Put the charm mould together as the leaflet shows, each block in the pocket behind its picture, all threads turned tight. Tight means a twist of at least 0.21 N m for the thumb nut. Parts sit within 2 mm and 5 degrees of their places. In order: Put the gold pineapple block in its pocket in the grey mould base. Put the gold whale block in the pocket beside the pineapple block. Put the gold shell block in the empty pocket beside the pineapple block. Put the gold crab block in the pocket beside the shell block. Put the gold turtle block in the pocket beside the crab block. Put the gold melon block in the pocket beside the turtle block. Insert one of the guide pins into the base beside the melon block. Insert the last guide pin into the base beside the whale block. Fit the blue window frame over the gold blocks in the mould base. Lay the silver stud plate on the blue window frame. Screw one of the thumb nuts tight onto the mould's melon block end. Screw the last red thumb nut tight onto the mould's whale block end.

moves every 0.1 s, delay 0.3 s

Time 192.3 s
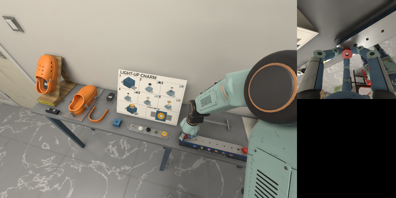C549 R552669330500600499521499402025t500480645i518511646m483511646e553533284

R500500500500496500500t500502499i496498499m503499499
R500500500501489500500t500499500i501501500m499500500
R501500500501470500500t500497500i503501500m498502500
R501500500500451500500i503501500m498502500
R501499500500443501500
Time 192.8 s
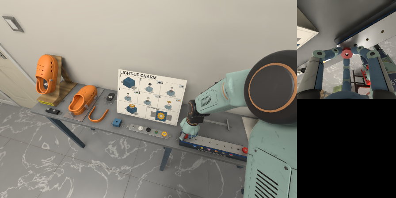C549 R552669330500600499526499403027t500479646i518511646m481511647e553533284

R500499499501441501500m499501500
R500499499501441500500t500498500m498501500
R500499500501441500500i501500500
R500500500500442500500
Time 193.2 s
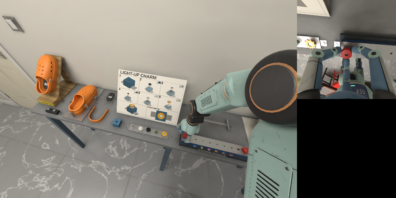C549 R552669330500600499583500444032t500477646i521513646m479512647e553533283

R501500500500441500500t500499501
R500500500500440500500i501501500
R500500500500441500500
R500500500500442500500t500499500
